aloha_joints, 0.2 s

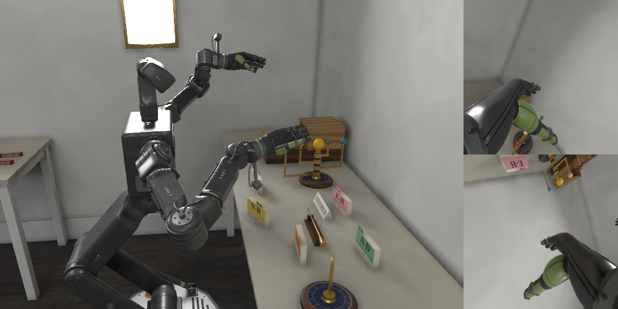R joints 45 74 -31 137 11 -43 -44, 505 -277 404, 87 -33 37, 43 87 -25, 96, tips 15 -12 123, 21 106 124, 4 106 125, -13 107 122, -28 104 102. L joints 115 51 -58 123 50 -102 131, 463 204 561, 84 -44 -33, -51 -84 -19, 96, tips 15 12 123, 21 -106 124, 4 -106 125, -13 -107 122, -28 -104 102. Torso joints 359. Base. Camera 115 -1340 803, 14 92 -37, 99 -15 -1
[2.003, 0.894, -1.012, 2.149, 0.873, -1.773, 2.280, 1.00, 0.015, 0.012, 0.123, 0.021, -0.106, 0.124, 0.004, -0.106, 0.125, -0.013, -0.107, 0.122, -0.028, -0.104, 0.102, 0.783, 1.285, -0.542, 2.393, 0.193, -0.744, -0.762, 1.00, 0.015, -0.012, 0.123, 0.021, 0.106, 0.124, 0.004, 0.106, 0.125, -0.013, 0.107, 0.122, -0.028, 0.104, 0.102, 0.359, 0.000, 0.000, 0.000]

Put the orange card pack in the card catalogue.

[2.002, 0.894, -1.012, 2.149, 0.873, -1.772, 2.280, 1.00, 0.015, 0.012, 0.123, 0.021, -0.106, 0.124, 0.004, -0.106, 0.125, -0.013, -0.107, 0.122, -0.028, -0.104, 0.102, 0.993, 1.247, -0.599, 2.379, 0.634, -0.900, -0.832, 1.00, 0.015, -0.012, 0.123, 0.021, 0.106, 0.124, 0.004, 0.106, 0.125, -0.013, 0.107, 0.122, -0.028, 0.104, 0.102, 0.359, 0.000, 0.000, 0.000]
